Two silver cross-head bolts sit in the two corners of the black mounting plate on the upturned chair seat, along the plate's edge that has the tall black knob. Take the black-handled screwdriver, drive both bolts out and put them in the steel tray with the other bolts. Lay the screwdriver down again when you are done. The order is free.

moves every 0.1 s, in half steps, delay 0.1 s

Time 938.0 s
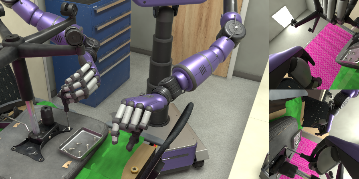C531 R426672520445524420581493442026t526556718i537607719m507608719r479602713l452606691e342582622 L490689467468566432553572545045t527467718i527368720m511424630r483430616l463432604e618629611

R482502505503458501500
R480502504503456501500
R480502504503454501500
R478502501503452501500
R478502498502452504500
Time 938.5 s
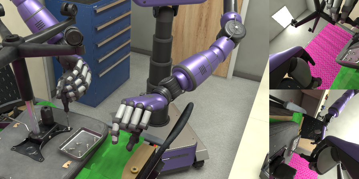C531 R425672520485524404598493483026t526556718i537607719m507608719r479602713l452606691e343549618 L490689467468566432553572545045t527467718i527368720m511424630r483430616l463432604e618629611

R478502496502454504500
R479502495501454502500
R480502492501454502500
R482504492501454502500
R485502492501460502500
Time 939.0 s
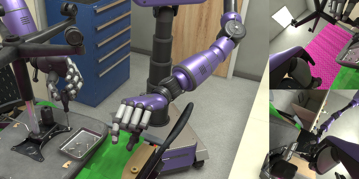C531 R424672520531524408595493531026t526556718i537607719m507608719r479602713l452606691e346541615 L490689468468566432553572545045t527467718i527368720m511424630r483430616l463432604e618629611

R487502493500468504500
R493498495500480504500
R496490497501494502500
R501486502500508500500
R505484504498518501500
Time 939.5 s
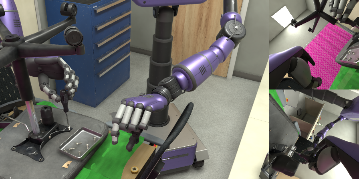C531 R423671519546525415589493546026t526556718i537607719m507608719r479602713l452606691e346542613 L490689467468566432553572545045t527467718i527368720m511424630r483430616l463432604e618629611

R509490509498530501500
R515494510498544501500
R516496512500550500500
R516496514500548500500
R517496511499546498500
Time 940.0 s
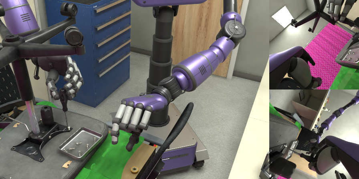C531 R423669519508525404600495507026t526556718i537607719m507608719r479602713l452606691e345538617 L490689467468566432553572545045t527467718i527368720m511424630r483430616l463432604e618629611

R518498508499546498500
R518500508499546498500
R519496506499546498500
R518496504499544498500
R517496502499540498500
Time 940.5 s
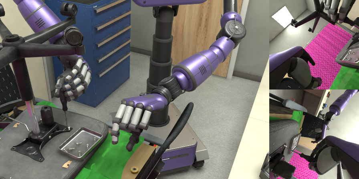C531 R425669519464525410592495462026t526556718i537607719m507608719r479602713l452606691e342558620 L490689467468566432553572545045t527467718i527368720m511424630r483430616l463432604e618629611

R514498501499536498500
R513498500498536496500
R512498498496536497500e515654508
R512498496497534499500e528662510
R510498497498534501500e540660506
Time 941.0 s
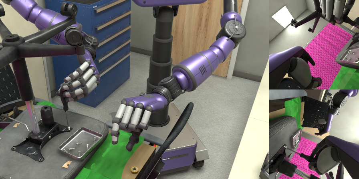C531 R426670520434526429572495431026t526556718i537607719m507608719r479602713l452606691e344592622 L490689467468566432553572545045t527467718i527368720m511424630r483430616l463432604e618629611

R510496497496534500500e554656496
R509496495496534500500e567650489
R508502494498536501500
R507502496498526501500
R505504502498512501500
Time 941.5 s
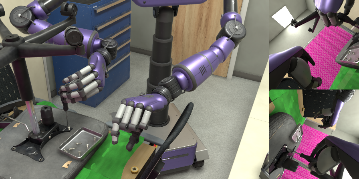C531 R426670519415526453547496412026t526556718i537607719m507608719r479602713l452606691e359626620 L490689467468566432553572545045t527467718i527368720m511424630r483430616l463432604e618629611

hold
hold
hold
hold
R498498501
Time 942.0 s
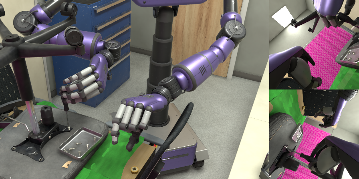C531 R427671520415525453547495412026t526556718i537607719m507608719r479602713l452606691e360628620 L490689467468566432553572545045t527467718i527368720m511424630r483430616l463432604e618629611

R500498500
R501498497
hold
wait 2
R500498504
R502500504
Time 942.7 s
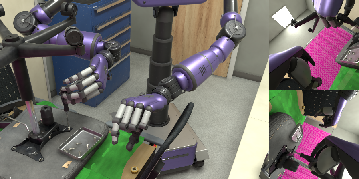C531 R427671519415525453547495412026t526556718i537607719m507608719r479602713l452606691e360628620 L490689467468566432553572545045t527467718i527368720m511424630r483430616l463432604e618629611

R502504504
R500506504
hold
hold
hold
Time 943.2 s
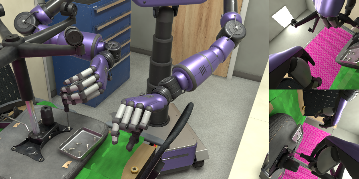C531 R427672519415525453547495412026t526556718i537607719m507608719r479602713l452606691e360629621 L490689467468566432553572545045t527467718i527368720m511424630r483430616l463432604e618629611

hold
R496502505500486500500
R493504508500474500500
R490504510499466498500
R490504510499462498500
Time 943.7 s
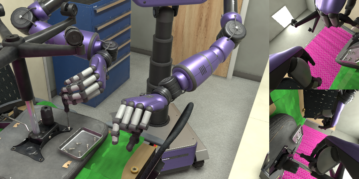C531 R427672519421524443557494418026t526556718i537607719m507608719r479602713l452606691e352615623 L490689467468566432553572545045t527467718i527368720m511424630r483430616l463432604e618629611

R487502509502462499500
R487502509503462501500
R487502509502464499500t505527492m500490496
R484502508502462499500
R483502507503460501500
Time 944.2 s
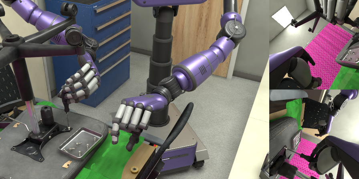C531 R427672520447524419583493444026t525556718i537607719m507609719r479602713l452606691e341576621 L490689467468566432553572545045t527467718i527368720m511424630r483430616l463432604e618629611

R482502505501456502500
R481502503501454502500
R479502502503452501500
R478502501503452501500
R478502498501454502500
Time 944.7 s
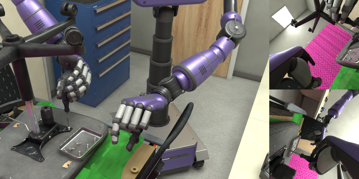C531 R426672520488524404599493486026t525556718i537607719m507609719r479602713l452606691e344545617 L490689467468566432553572545045t527467718i527368720m511424630r483430616l463432604e618629611

R479502495501454502500
R481502494501454502500
R483502493501454502500
R485502492501458502500
R486502491501466502500
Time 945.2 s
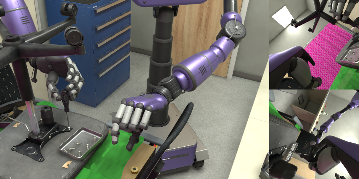C531 R425672520534525409594494533026t525556718i537607719m507608719r479602713l452606691e346541613 L491689467468566432553572545045t527467718i527368720m511424630r483430616l463432604e618629611

R491500496501476502500
R495492498
R501486502498506501500
R505484504498516501500
R508488507498528501500
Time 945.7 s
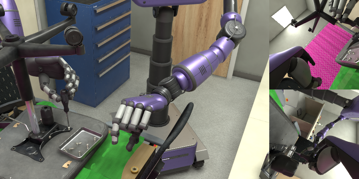C531 R424670519545525414589494545026t527556718i537607719m507608719r479602713l452606691e347540613 L490689467468566432553572545045t527467718i527368720m511424630r483430616l463432604e618629611

R512492510500540500500
R516496512499548498500
R517496511499550498500
R517498511500548500500
R516498509499546498500
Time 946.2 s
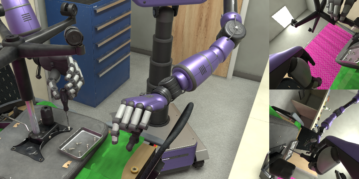C531 R424669519506525403600495505026t527556718i537607719m507608719r479602713l452606691e345539617 L490689467468566432553572545045t527467718i527368720m511424630r483430616l463432604e618629611

R517498507499546498500
R518498504499546498500
R520496503499544498500
R517496502499540498500
R513496500499536498500
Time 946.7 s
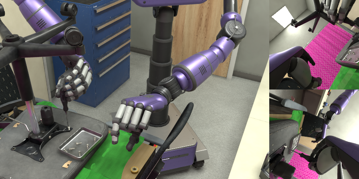C531 R425670519462525411591495460026t527556718i537607719m507608719r479602713l452606691e341562620 L490689467468566432553572545045t527467718i527368720m511424630r483430616l463432604e618629611

R511498499496534497500
R511498499496534497500e515656515
R512496496497534499500e525664516
R508498498498536501500e538664507
R511496494496534500500e552660500
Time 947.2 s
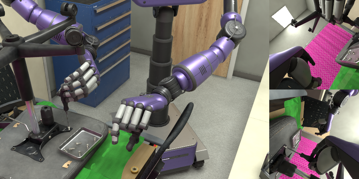C531 R426670519433526430572496430026t527556718i537607719m507608719r479602713l452606691e345599623 L490689467468566432553572545045t527467718i527368720m511424630r483430616l463432604e618629611

R511498494497534499500
R508500494497536499500
R507500496497530499500
R506504499498516501500
R501502502
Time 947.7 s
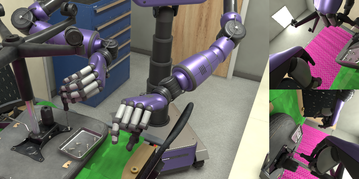C531 R427670519415526454547495412026t527556718i537607719m507608719r479602713l452606691e360629621 L490689467468566432553572545045t527467718i527368720m511424630r483430616l463432604e618629611

hold
hold
hold
hold
hold
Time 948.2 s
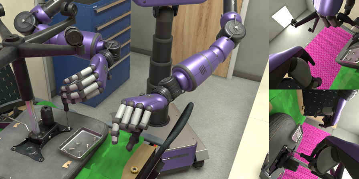C531 R427671519415525453547495412026t527556718i537607719m507608719r479602713l452606691e360629622 L490689467468566432553572545045t527467718i527368720m511424630r483430616l463432604e618629611

R500498504t502528491m501491496
R501498506
hold
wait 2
R499504503
R499508503
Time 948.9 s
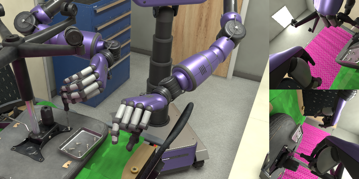C531 R427671520415525453547495412026t527556718i537607719m507608719r479602713l452606691e360629622 L490689467468566432553572545045t527467718i527368720m511424630r483430616l463432604e618629611

hold
hold
hold
R497502506500486500500
R493504508500474500500
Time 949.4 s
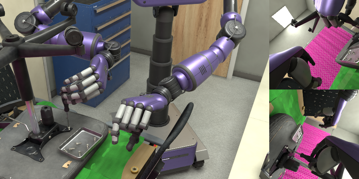C531 R427672520416525452548494412026t526556718i537607719m507608719r479602713l452606691e358627623 L490689467468566432553572545045t527467718i527368720m511424630r483430616l463432604e618629611

R488504511500466500500
R488504511500464500500
R487504509502462499500
R486502508502462499500
R484502508503464501500
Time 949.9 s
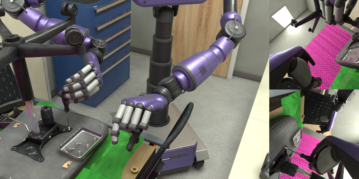C531 R427672520436524427574494433026t526556718i537607719m507608719r479602713l452606691e343591624 L490689467468566432553572545045t527467718i527368720m511424630r483430616l463432604e618629611

R483502507503464501500
R482502505503462501500
R481502503501460502500
R481502503501456502500e513396473
R480502501503454501500 Le486494496
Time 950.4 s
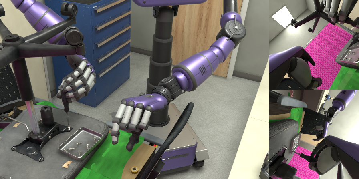C531 R426672520468524408594493466026t526556718i537607719m507608719r479602713l452606691e343555617 L490689467468566432553572545045t527467718i527368720m511424630r483430616l463432604e618629611

R479502500503452501500
R478502496502454504500t505528492
R478502496500454504500
R480502492499454503500e509490484
R482502492501454502500e507506483
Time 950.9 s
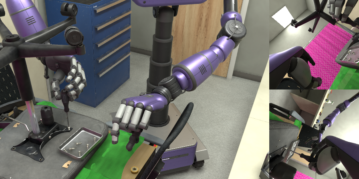C531 R425672520514524404599494513026t526556718i537607719m507608719r479602713l452606691e348539612 L490689468468566432553572545045t527467718i527369720m511424630r483430616l463432604e618628610

R484504491501458502500e503518485
R486502491499464503500e499530489
R490502494499474503500
R494494497499488503500
R500486500499502503500
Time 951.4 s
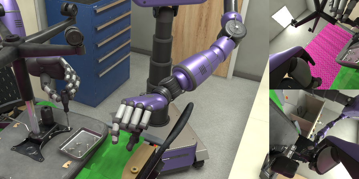C531 R423672519547525415588494547026t526556718i537607719m507608719r479602713l452606691e349541608 L490689467468566432553572545045t527467718i527368720m511424630r483430616l463432604e618628610

R505484504499514503500
R510486506498524501500
R514492509500540500500
R516496512499550498500
R516496514499552498500
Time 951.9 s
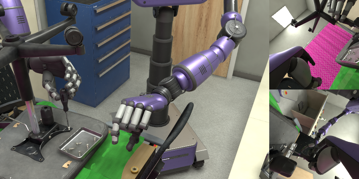C531 R424670518526526407597495526026t527556718i537607719m507608719r479602713l452606691e349535611 L490689467468566432553572545045t527467718i527369720m511424630r483430616l463432604e618628610

R518496513499550498500
R519496510499548498500
R518496508499548498500
R519496506499546498500
R520496503499544498500
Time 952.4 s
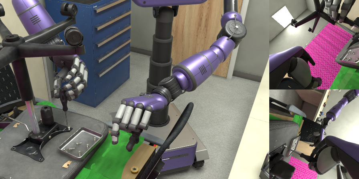C531 R424669519477525406597495475026t527556718i537607719m507608719r479602713l452606691e343550617 L490689467468566432553572545045t527467718i527368720m511424630r483430616l463432604e618628610

R517498502499538498500
R513496500498532496500
R509496500498530496500
R509496500497530499500e507644526
R511496499497530499500
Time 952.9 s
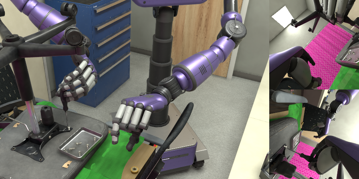C531 R425670520445526421581496442026t527556718i537607719m507608719r479602713l452606691e342581622 L490689467468566432553572545045t527467718i527369720m511424630r483430616l463432604e618628610

R506498499497532499500
R509494495495530498500
R509498495497530499500
R508498494497532499500
R508500494497534499500
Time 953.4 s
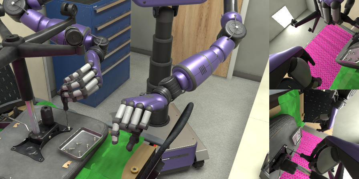C531 R426670520423526441560496420026t527556718i537607719m507608719r479602713l452606691e352619627 L490689467468566432553572545045t527467718i527369720m511424630r483430616l463432604e618629610

R507502496498526501500
R504502500
hold
hold
R497500504497498499500
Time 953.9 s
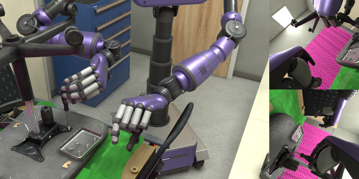C531 R427670520415525454547495412026t527556718i537607719m507608719r479602713l452606691e361633626 L490689468468566432553572545045t527467718i527369720m511424630r483430616l463432604e618629610

hold
hold
R501498502
R503500501
R503502501
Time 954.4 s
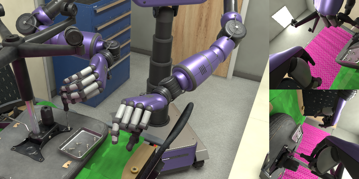C531 R427671520415525453547494412026t527556718i537607719m507608719r479602713l452606691e361633627 L490689467468566432553572545045t527467718i527368720m511424630r483430616l463432604e618629610

R499504503
R499504503
hold
hold
hold
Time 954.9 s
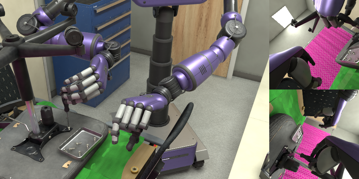C531 R427671519415525453547494412026t526556718i537607719m507608719r479602713l452606691e361633627 L490689467468566432553572545045t527467718i527368720m511424630r483430616l463432604e618629610

R496502505500488500500
R493504508500474500500
R489504513500466500500
R489504513500466500500
R487504509500466500500
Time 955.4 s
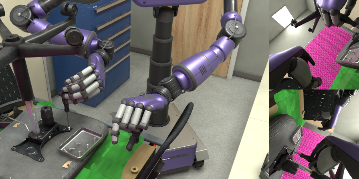C531 R427672520426525438563494422026t526556718i537607719m507608719r479602713l452606691e348611628 L490689468468566432553572545045t527467718i527368720m511424630r483430616l463432604e618629610

R486502508502466499500
R486502508502466499500
R486502508503466501500
R486504508503466501500t505529491i498483495
R483502507503466501500
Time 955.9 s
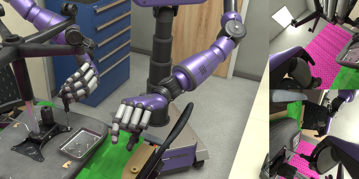C531 R427672520451525416585494448026t525556718i537607719m507608719r479602713l452606691e341572621 L490689467468566432553572545045t527467718i527368720m511424630r483430616l463432604e618629610

R481502503501462502500e508402477
R480502501501456502500
R478502501501454502500
R478502501501454502500
R478502498501454502500
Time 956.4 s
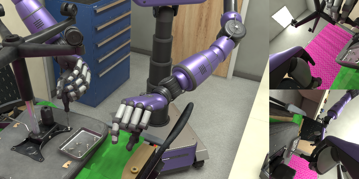C531 R426672520490524404599494488026t525556718i536607719m507609719r479602713l452606691e346543614 L490689467468566432553572545045t527467718i527369720m511424630r483430616l463432604e618628611

R479502495501454502500
R480502492501454502500t507528491
R482502492501456502500
R485502492499460503500
R487502493499466503500
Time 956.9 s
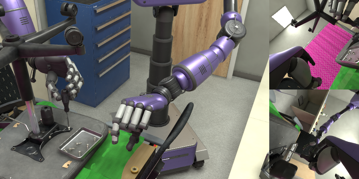C531 R424672520535525410594494534026t525556718i536607719m507609719r479602713l452606691e349539610 L490689467468566432553572545045t527467718i527369720m511424630r483430616l463432604e618628611

R491498496501480502500
R497490499
R504484503498508501500
R507484505498518501500
R511488508500530500500
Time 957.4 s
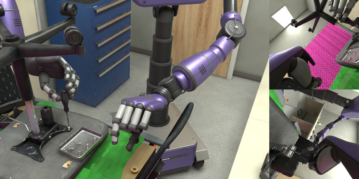C531 R424670519544525414589495544026t528556718i536608720m507608719r479602713l452606691e349537609 L490689467468566432553572545045t527467718i527368720m511424630r483430616l463432604e618629611

R514494509499544498500
R516496509499552498500
R518496513499552498500t503528491i500481494m500492497
R517496511499548498500
R518498508499548498500
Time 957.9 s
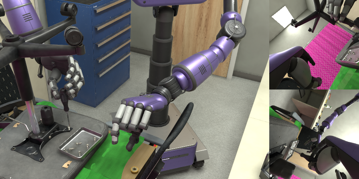C531 R424669519502525403600495501026t528556718i537608720m507608719r479602713l452606691e346539615 L490689467468566432553572545045t527467718i527369720m511424630r483430616l463432604e618629611

R519498506499548498500
R519496506499548498500
R518496504498542496500
R514496501498536496500t502528491
R511496499499534498500
